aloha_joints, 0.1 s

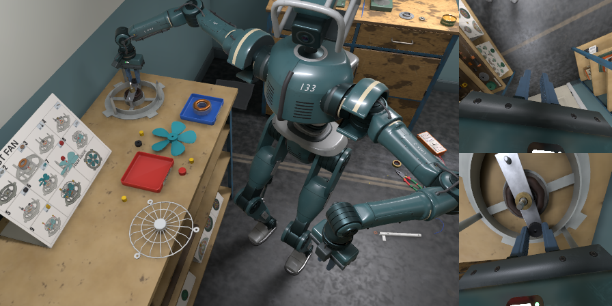R joints 62 103 -82 68 -76 74 -70, 224 -726 72, 0 0 -100, 53 -85 0, 26. L joints 86 71 -80 105 -90 96 -158, 429 366 149, 0 0 -100, 20 98 0, 20. Torso joints 414. Base. Camera 903 475 1065, -48 -45 -75, -67 74 -2
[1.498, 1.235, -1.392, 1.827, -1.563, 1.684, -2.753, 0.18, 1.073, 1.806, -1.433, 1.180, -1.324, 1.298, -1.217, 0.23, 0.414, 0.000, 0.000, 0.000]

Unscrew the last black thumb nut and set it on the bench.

[1.498, 1.236, -1.393, 1.827, -1.563, 1.683, -2.753, 0.18, 1.076, 1.808, -1.436, 1.182, -1.323, 1.295, -1.732, 0.00, 0.414, 0.000, 0.000, 0.000]
